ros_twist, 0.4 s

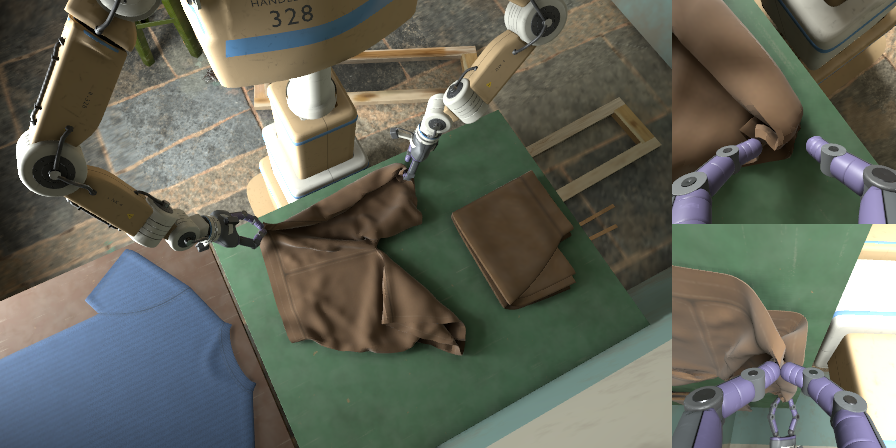R 237 -255 96, 0 64 -77, -100 1 0, 0, tips 0 -12 145, 0 4 146. L 227 178 36, 0 -18 -98, -81 58 -10, 37, tips 0 27 146, 0 -27 147. Base. Camera 635 -254 1159, -29 15 -94, 44 90 1

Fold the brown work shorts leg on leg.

right_twist: {linear: {x: 0.000, y: 0.000, z: 0.000}, angular: {x: 0.00, y: 0.00, z: 0.00}}
right_gripper: {position: 0.000}
right_thumb: {thumb_x: 0.000, thumb_y: 0.000, thumb_z: 0.000}
right_index: {index_x: 0.000, index_y: 0.000, index_z: 0.000}
left_twist: {linear: {x: 0.007, y: 0.004, z: 0.055}, angular: {x: 0.01, y: -0.05, z: -0.27}}
left_gripper: {position: 0.037}
left_thumb: {thumb_x: 0.000, thumb_y: 0.000, thumb_z: 0.000}
left_index: {index_x: 0.000, index_y: 0.000, index_z: 0.000}
cmd_vel: {linear: {x: 0.000, y: 0.000}, angular: {z: 0.000}}
